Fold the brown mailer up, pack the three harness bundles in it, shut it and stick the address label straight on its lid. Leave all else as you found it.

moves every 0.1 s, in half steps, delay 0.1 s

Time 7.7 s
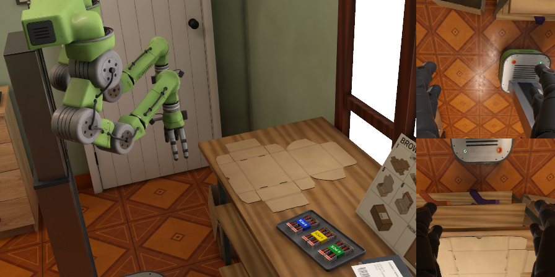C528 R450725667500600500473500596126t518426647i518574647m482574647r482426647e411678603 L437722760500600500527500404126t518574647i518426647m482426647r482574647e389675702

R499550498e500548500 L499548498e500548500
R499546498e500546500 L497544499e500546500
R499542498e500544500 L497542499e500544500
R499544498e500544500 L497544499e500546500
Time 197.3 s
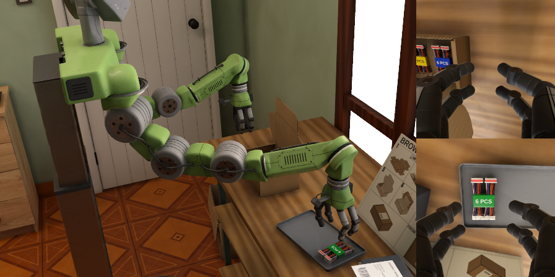C528 R571739555499600501448499586063t518461646i518539646m482539646r482461646e496686572 L515732713505598480476521595030t519523646i518477647m482477647r482523646e442690699

hold
hold
hold
R497498503
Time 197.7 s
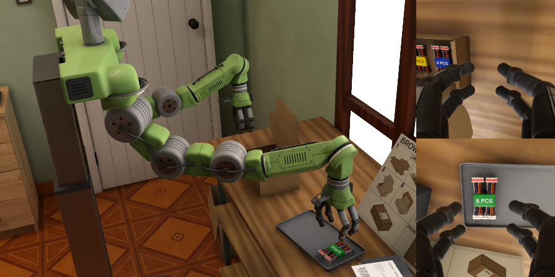C528 R571739555500600500449500586063t518461646i518539646m482539646r482461646e496686572 L515732713505598480476521595030t519523646i518477647m482477647r482523646e442690699

R498498505
hold
R496498502
hold
hold
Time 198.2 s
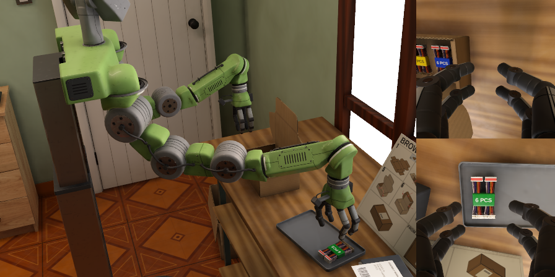C528 R571739556500600500449500586063t518461646i518539646m482539646r482461646e496686572 L515732713505598480476521595030t519523646i518477647m482477647r482523646e442690699

R497522499500502500500t500502500i500497500m500497500r500503500
R497548497500504500500t500507500i500490499m500490499r500510499
R497560497498506501500t500502500i500496500m500496500r500504500
R498556496499506498500t500499500i500501500m500502500r500498500
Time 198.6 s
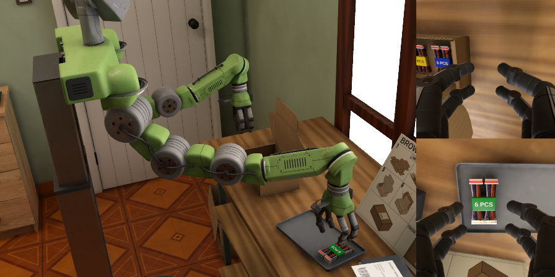C528 R571748555499600500451499587052t518465646i518533646m482533646r482467646e495689572 L515732713505598480476521595030t519523646i518477647m482477647r482523646e442690699

R497548499i500505501r500495501
R496538500
R496532502
R498528501
